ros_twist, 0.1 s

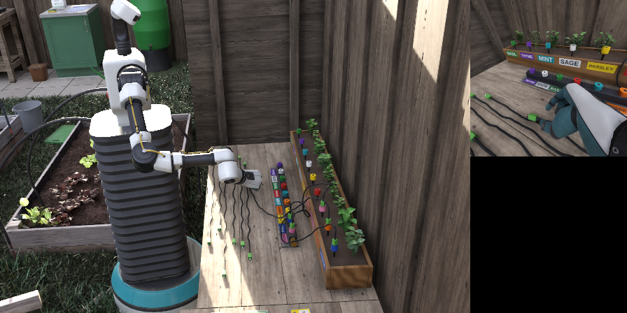R 435 -387 45, 1 64 -76, 100 -1 0, 11, tips 15 28 124, 15 65 125, 7 43 74, -10 40 66, -21 39 59. Base. Camera 118 -2049 1066, 14 87 -47, 98 -19 -6

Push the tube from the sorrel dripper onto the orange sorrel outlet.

twist: {linear: {x: 0.012, y: 0.119, z: -0.057}, angular: {x: 0.00, y: 0.00, z: 0.00}}
gripper: {position: 0.011}
thumb: {thumb_x: 0.000, thumb_y: 0.000, thumb_z: 0.000}
index: {index_x: 0.000, index_y: 0.000, index_z: 0.000}
middle: {middle_x: 0.000, middle_y: 0.000, middle_z: 0.000}
ring: {ring_x: 0.000, ring_y: 0.000, ring_z: 0.000}
little: {little_x: 0.000, little_y: 0.000, little_z: 0.000}
cmd_vel: {linear: {x: 0.000, y: 0.000}, angular: {z: 0.00}}
